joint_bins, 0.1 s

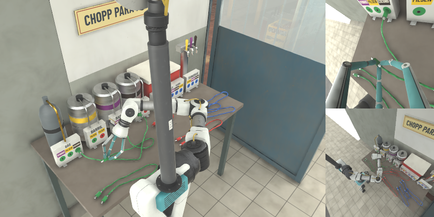R joints 81 57 -76 108 -81 67 -34, 518 -75 888, 9 51 -86, -14 -85 -52, 14, tips 0 -19 198, 9 3 199, -10 3 199. Torso joints 269. Base. Camera -385 424 1973, 56 -56 -61, -70 -71 1

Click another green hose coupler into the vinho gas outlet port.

131 123 127 133 112 125 163 0 128 128 128 128 128 128 128 128 128 128 128 128 128
